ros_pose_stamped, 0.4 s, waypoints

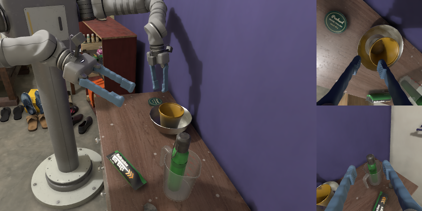R 739 -105 351, 84 41 -35, 43 -90 -1, 66. L 604 235 185, 22 0 -97, 97 -9 22, 42. Camera 1138 -456 673, -51 66 -56, 75 66 9
right_pose: {position: {x: 0.7389, y: -0.1053, z: 0.3510}, orientation: {x: -0.802, y: -0.180, z: -0.555, w: 0.130}}
right_gripper: {position: 0.0662}
left_pose: {position: {x: 0.6037, y: 0.2347, z: 0.1851}, orientation: {x: 0.734, y: 0.669, z: 0.083, w: 0.076}}
left_gripper: {position: 0.0422}

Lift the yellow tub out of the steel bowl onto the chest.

right_pose: {position: {x: 0.7389, y: -0.1049, z: 0.3509}, orientation: {x: -0.801, y: -0.180, z: -0.555, w: 0.130}}
left_pose: {position: {x: 0.6339, y: 0.2347, z: 0.0825}, orientation: {x: 0.704, y: 0.700, z: 0.091, w: 0.082}}
